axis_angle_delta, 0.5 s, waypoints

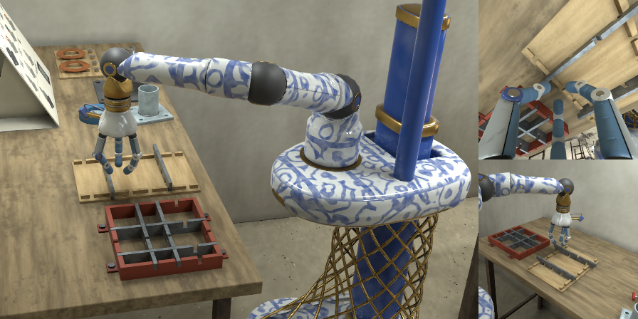R 606 -60 930, 1 0 -100, -98 -20 -1, 28, tips 0 -22 146, 19 11 147, -19 11 147. Base. Camera 1055 1457 1780, -40 -79 -46, -90 42 5

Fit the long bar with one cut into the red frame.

position: 0.2 -7.8 -1.3; rotation: -0.01 -0.01 -1.00 19.5; gripper: 2.9; index: -0.1 0.0 0.0; middle: 0.0 0.0 0.0
base: 0.0 0.0 0.0
